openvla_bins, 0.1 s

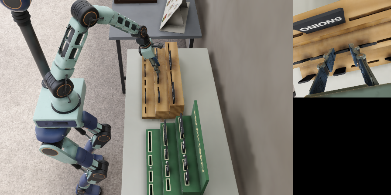R 62 -181 1638, 36 56 74, 1 79 -61, 43. Base. Camera 1310, -1 -61 -79

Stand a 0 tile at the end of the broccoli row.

128 123 122 128 128 128 68 128 128 128
